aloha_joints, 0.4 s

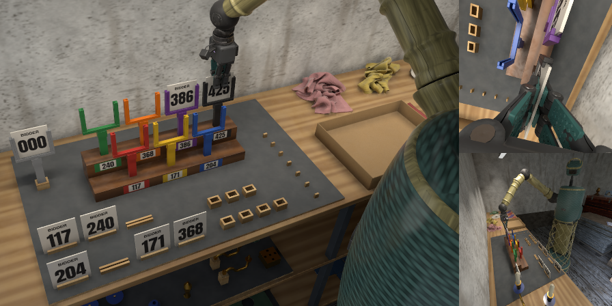R joints 131 27 -1 87 -25 -43 119, 798 -498 280, 0 -1 -100, 85 -53 1, 2. Torso joints 829. Base. Camera 152 632 1121, 35 -67 -66, -85 -52 8
[2.290, 0.470, -0.019, 1.513, -0.438, -0.758, 2.073, 0.02, 0.829, 0.000, 0.000, 0.000]

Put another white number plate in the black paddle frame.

[2.289, 0.471, -0.019, 1.516, -0.440, -0.754, 2.075, 0.26, 0.830, 0.000, 0.000, 0.001]
